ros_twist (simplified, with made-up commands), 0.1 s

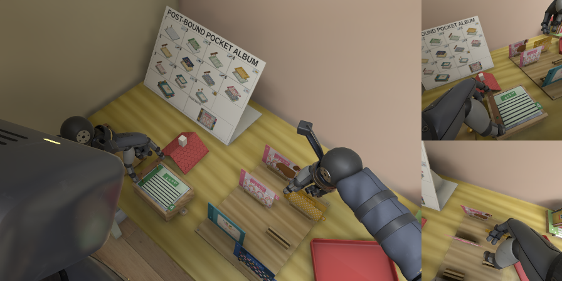R 526 -180 153, -25 45 -86, 84 -34 -42, 20, tips 15 29 125, 23 65 125, 6 64 125, -10 40 66, -21 39 60. L 440 189 94, -11 -39 -91, -97 26 0, 56, tips 15 0 124, 15 -97 126, 7 -45 62, -10 -43 56, -22 -42 51. Base. Camera 61 -177 896, 54 26 -80, 45 -89 2

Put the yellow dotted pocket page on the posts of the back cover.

right_twist: {linear: {x: 0.034, y: -0.171, z: -0.034}, angular: {x: -0.06, y: -0.65, z: 0.12}}
right_gripper: {position: 0.020}
right_thumb: {thumb_x: 0.000, thumb_y: 0.000, thumb_z: 0.000}
right_index: {index_x: 0.000, index_y: 0.000, index_z: 0.000}
right_middle: {middle_x: 0.000, middle_y: 0.000, middle_z: 0.000}
right_ring: {ring_x: 0.000, ring_y: 0.000, ring_z: 0.000}
right_little: {little_x: 0.000, little_y: 0.000, little_z: 0.000}
left_twist: {linear: {x: 0.000, y: 0.000, z: 0.000}, angular: {x: 0.00, y: 0.00, z: 0.00}}
left_gripper: {position: 0.040}
left_thumb: {thumb_x: 0.000, thumb_y: 0.000, thumb_z: 0.000}
left_index: {index_x: 0.000, index_y: 0.000, index_z: 0.000}
left_middle: {middle_x: 0.000, middle_y: 0.000, middle_z: 0.000}
left_ring: {ring_x: 0.000, ring_y: 0.000, ring_z: 0.000}
left_little: {little_x: 0.000, little_y: 0.000, little_z: 0.000}
cmd_vel: {linear: {x: 0.000, y: 0.000}, angular: {z: 0.00}}
